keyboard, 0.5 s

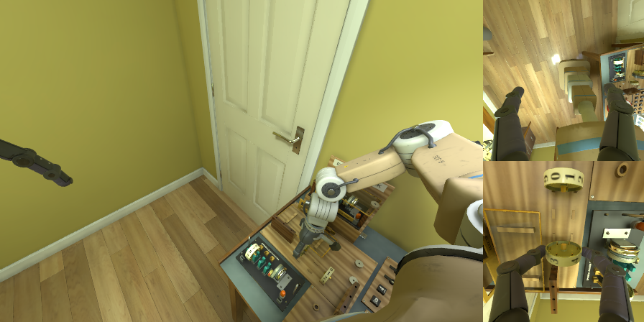R 218 673 324, 0 100 0, -76 0 -65, 52, tips 0 -34 146, 0 34 146. L -333 208 169, 0 100 0, 87 0 50, 126, tips 0 75 146, 0 -74 147. Base. Head -30 40. Camera 738, 0 65 76, 100 0 0

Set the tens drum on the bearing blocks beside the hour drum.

R> a19 r24 s4 i4 l1 x15 L> d1
